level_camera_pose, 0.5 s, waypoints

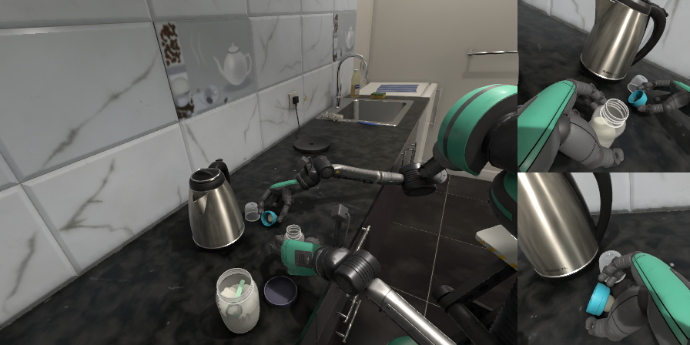R -18 506 656, -45 69 -57, -78 -1 62, 56, tips 15 12 124, 23 82 125, 6 82 125, -10 40 66, -22 39 60. L 46 475 497, 10 53 84, 99 -1 -11, 65, tips 15 -7 125, 24 -87 126, 6 -87 125, -10 -40 66, -21 -39 60. Camera 1390, -5 47 88, 99 11 0
R496626414455569443422499562056t500500500i500500500m500500500r500500500l500500500 L511619374510553584599499489065t500500500i500500500m500500500r500500500l500500500

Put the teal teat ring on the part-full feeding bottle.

R495627414455569444422499562045t500506500i500495500m500495500r500500499 L511619375509553584599499489059t500497500i500503500m500504500
